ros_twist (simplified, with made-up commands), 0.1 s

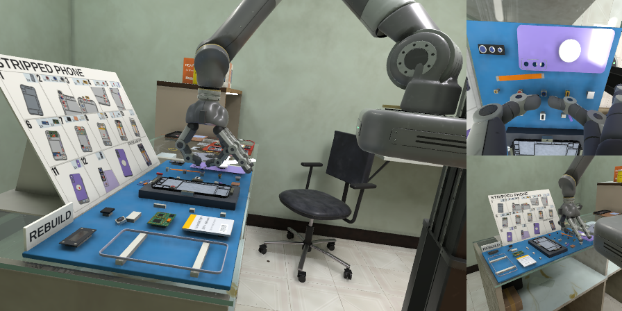R 537 46 40, 0 0 -100, -97 -25 0, 11, tips 0 -18 158, 30 125 157, 0 16 160, -30 125 157. Base. Camera 192 749 240, 34 -92 -21, -93 -37 10

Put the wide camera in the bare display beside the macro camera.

twist: {linear: {x: 0.000, y: -0.001, z: -0.041}, angular: {x: 0.01, y: 0.04, z: 0.00}}
gripper: {position: 0.011}
thumb: {thumb_x: 0.000, thumb_y: 0.000, thumb_z: 0.000}
index: {index_x: 0.000, index_y: 0.000, index_z: 0.000}
middle: {middle_x: 0.000, middle_y: 0.000, middle_z: 0.000}
ring: {ring_x: 0.000, ring_y: 0.000, ring_z: 0.000}
cmd_vel: {linear: {x: 0.000, y: 0.000}, angular: {z: 0.00}}
